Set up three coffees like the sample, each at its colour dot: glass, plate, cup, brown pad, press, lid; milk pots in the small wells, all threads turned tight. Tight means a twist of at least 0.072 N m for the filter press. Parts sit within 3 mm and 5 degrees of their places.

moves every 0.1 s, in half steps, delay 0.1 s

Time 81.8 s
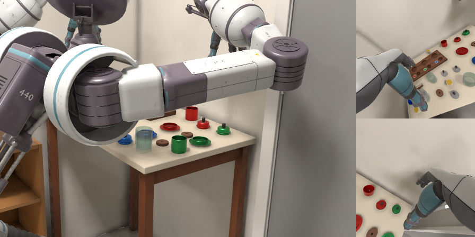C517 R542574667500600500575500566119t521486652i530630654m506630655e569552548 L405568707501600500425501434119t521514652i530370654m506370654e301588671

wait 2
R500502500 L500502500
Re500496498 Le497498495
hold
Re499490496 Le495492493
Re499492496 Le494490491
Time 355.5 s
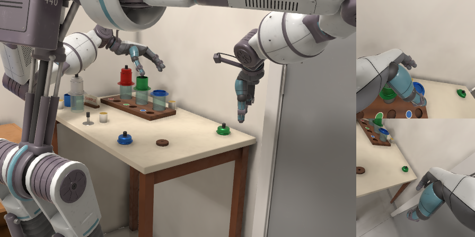C517 R553601598500600500524500597050t521509653i521606655m509554593e590503474 L472596731560570461442505419104t522503653i533380655m509377654e369593637

L555520410518516513500t499489500i500509500m500511500
L560524407520518516500t500493500i500510500m500511500
L561528407520518516500t500495500i500505500m500505500e512520478
L565530410518518515500i500505500m500505500
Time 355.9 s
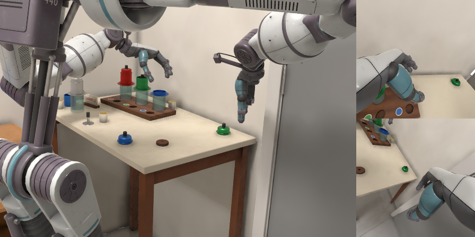C517 R553601598500600500524500597050t521509653i521606655m509554593e590503474 L483600714548580465432509427080t521491653i533392655m509391654e368596633

L571532413518518515500t500497500i500501500m500501500
L575530420520518516500t501489500i500505500m500505500
L582532427520518516500t500499500i500501500m501502500
L588532431520518516500t500502500
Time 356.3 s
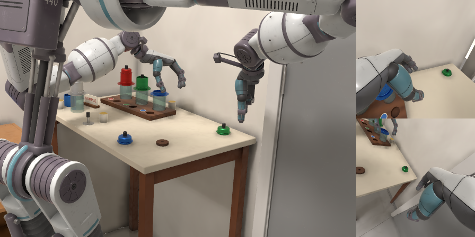C517 R553601598500600500524500597050t521509653i521606655m509554593e590504474 L499608696533590472422509438068t522484653i533396655m509395654e375600630

L591530437518518515500
L594532440518518515500
L595534446520518516500
L599532447520518516500
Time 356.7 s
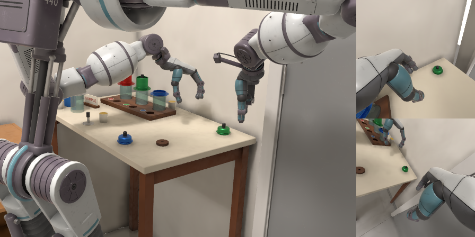C517 R553601598500600500524500597050t521509653i521606655m509554593e590504474 L515613685521596479415507448073t521489653i533395655m509395654e385599631

L600530451520518516500
L600530453520516516500
L599530457520516514500e575470522
L593530460518516513500e571464525
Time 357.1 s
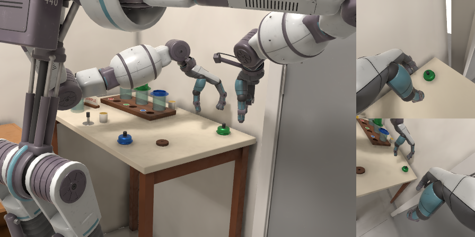C517 R553601598500600500524500597050t521509653i521606655m509554593e590504474 L535620676507599491409503460074t521489653i533395655m509395654e402597632

L570522474514512511500
L544514480509508506500
L520506491
L507502497502502500500
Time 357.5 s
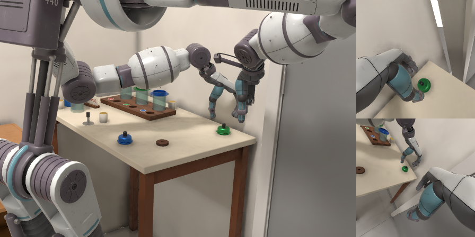C517 R553601598500600500524500597050t521509653i521606655m509554593e590504474 L548624671500600499406500467074t521489653i533395655m509395654e414591635

hold
hold
hold
L500514500t500496500i500503500m500503500
L498528500t500495500i500505500m500505500
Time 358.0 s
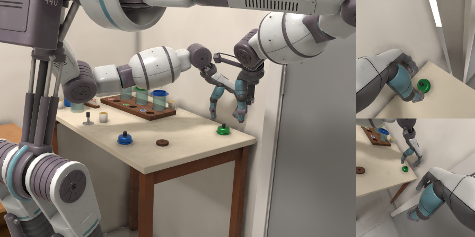C517 R553601598500600500524500597050t521509653i521606655m509554593e590504474 L548624672500600500405500467074t521489653i533395655m509395654e415591635

L498542498t500495500
L498542500t500495500i500505500m500505500
L500540500t500496500i500505500m500505500
L500534500t500496500i500505500m500505500
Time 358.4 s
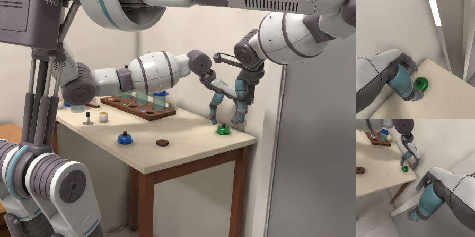C517 R553601598500600500524500597050t521509653i521606655m509554593e590504474 L548631671500600500405500467063t522484653i533400655m509400654e414593633

L500526500t500497500i500505500m500505500
L500518500t500496500i500505500m500505500
Li500505500m500505500
Lt500496500i500505500m500505500
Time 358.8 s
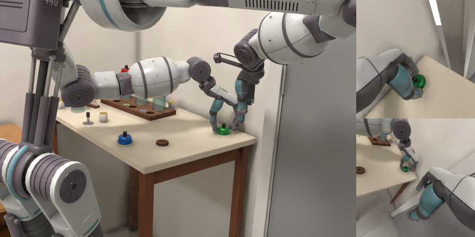C517 R553601598500600500524500597050t521509653i521606655m509554593e590504474 L548637671500600500405500467051t522479653i533407655m509407654e414594632

Lt500496500i500505500m500505500
Lt500496500i500505500m500505500
Lt500496500i500505500m500505500
Lt500499500i500501500m499500500
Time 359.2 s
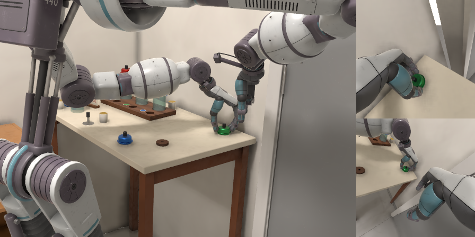C517 R553601598500600500524500597050t521509653i521606655m509554593e590504474 L548637671500600500405500467043t522476653i533413655m509412655e414594632

Lt500495499i500502499m500501499
Lt500490499i500503499m500503499
Lt501488498i500505499m500505498
hold
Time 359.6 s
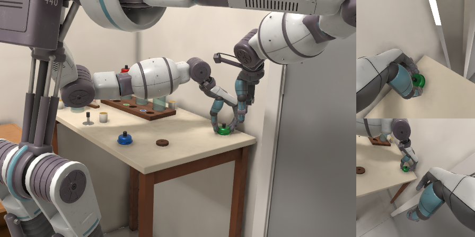C517 R553601598500600500524500597050t521509653i521606655m509554593e590504474 L548637671500600500405500467042t521475653i534413654m509412654e414594632

Lt501488498i499507499m500507498
hold
hold
L498486502
